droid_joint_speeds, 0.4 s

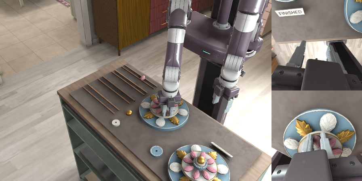R joints -38 50 34 57 -1 40 -17, 441 103 939, 0 -1 -100, 82 -57 0, 21. L joints 21 19 22 127 1 12 -37, 315 285 1034, 0 0 -100, -27 -96 0, 54. Torso joints 844. Base. Camera 1132 648 1834, -51 -56 -66, -74 67 0

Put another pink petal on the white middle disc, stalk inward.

[0.00, -0.06, 0.01, 0.04, 0.00, 0.01, 0.00, 0.61, 0.00, -0.01, 0.00, 0.01, 0.00, -0.01, 0.00, 0.42, 0.000, 0.000, 0.000, 0.000]
